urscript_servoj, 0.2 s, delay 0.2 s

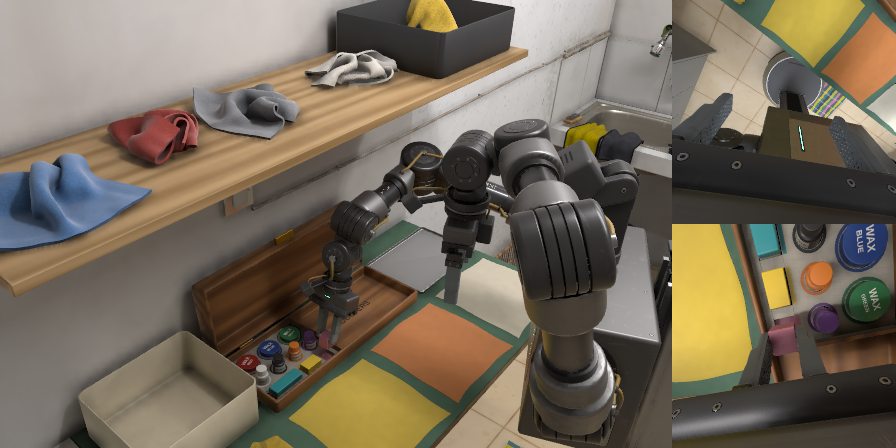R joints 103 13 -108 89 -60 10 101, 575 -41 78, 9 24 -97, 93 -37 0, 27. L joints 169 25 -105 118 -70 73 -173, 274 157 454, 0 0 -100, 1 -100 0, 110. Torso joints 666. Base. Camera 188 1019 1060, 28 -81 -52, -94 -33 0
servoj([1.7904, 0.2196, -1.8820, 1.5519, -1.0512, 0.1786, 1.7637]) # right
rq_move(192) # right
servoj([2.9563, 0.4353, -1.8257, 2.0528, -1.2253, 1.2668, -3.0171]) # left
rq_move(0) # left
set_torso([0.666])
set_base([0.000, 0.000, 0.0000])

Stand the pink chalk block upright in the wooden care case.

servoj([1.7805, 0.2150, -1.8843, 1.5440, -1.0458, 0.1713, 1.7592]) # right
rq_move(205) # right
set_base([0.000, 0.000, -0.0001])
